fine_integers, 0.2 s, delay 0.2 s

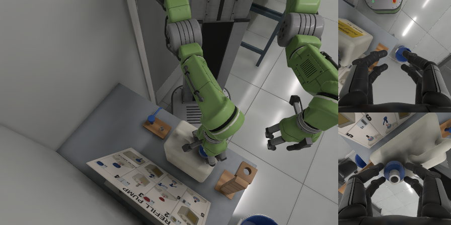R 504 -98 983, 0 0 -100, -91 -41 0, 45, tips 19 -30 147, 18 30 146, -18 30 147, -18 -30 147. L 499 123 1030, 0 0 -100, 4 100 0, 32, tips 18 24 147, 18 -24 147, -18 -24 147, -18 24 147. Base. Camera 689 -198 1657, -43 -3 -90, 1 100 -4
50407,-9764,98269,26330,-17102,50,4456,1901,-3040,14674,1842,3016,14646,-1842,3001,14655,-1842,-3024,14692,49928,12290,102971,645,31364,5,3180,1844,2405,14681,1842,-2375,14667,-1842,-2377,14663,-1842,2375,14672,0,0,0

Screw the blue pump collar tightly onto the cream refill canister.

50426,-9833,98175,26367,-16960,-5,3727,1801,-2440,14674,1842,2466,14646,-1842,2451,14655,-1842,-2424,14692,49933,12287,102973,646,31365,26,3203,1845,2401,14684,1842,-2384,14723,-1842,-2409,14671,-1842,2406,14679,0,2,2
